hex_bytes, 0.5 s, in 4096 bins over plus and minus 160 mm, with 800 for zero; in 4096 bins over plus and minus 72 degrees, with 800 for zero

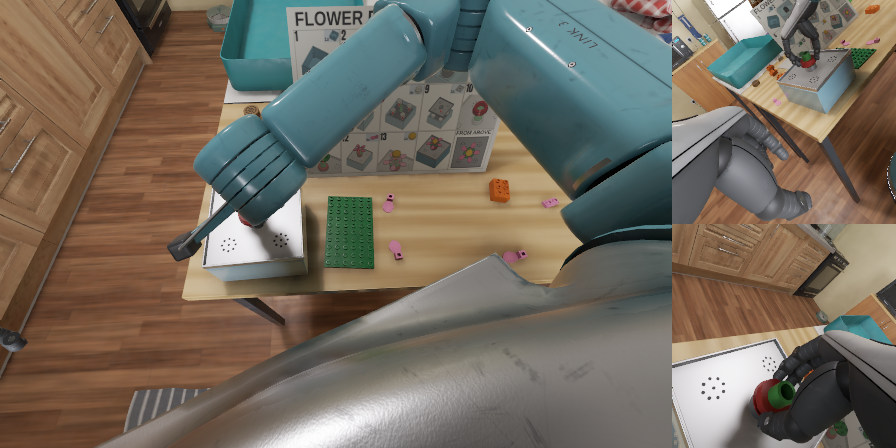R -139 370 217, -1 100 -1, -54 0 84, 36, tips 15 21 124, 24 72 126, 7 71 125. L -378 328 -13, 18 98 -7, -28 -2 -96, 28, tips 15 -17 124, 15 -77 126, 7 -43 74. Base. Camera 489, 0 89 46, 100 0 0

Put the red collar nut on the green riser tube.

7FD7FA8057F9802C14C9780080080080080080080080C80A800800800800800800B53800800800800800800800800800800800800
